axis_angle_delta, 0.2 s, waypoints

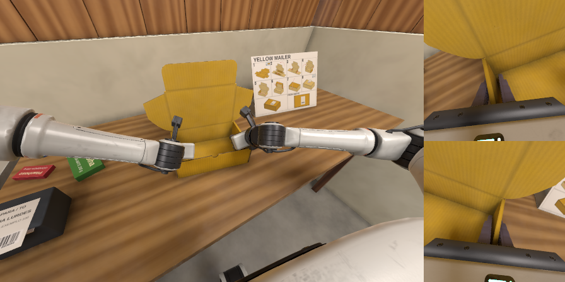R 554 -277 28, 76 -6 -64, 6 -98 16, 15. L 574 -20 25, 76 -6 -65, -21 -97 -16, 25. Base. Head -19 43. Camera 145 -26 431, 70 -24 -68, -33 -94 0

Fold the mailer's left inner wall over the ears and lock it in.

right position: 0.2 -0.2 -0.7; rotation: -0.39 -0.91 0.11 2.0; gripper: 1.2
left position: 0.5 0.1 -1.4; rotation: 0.31 -0.91 0.26 2.5; gripper: 1.6
base: 0.0 0.0 0.0
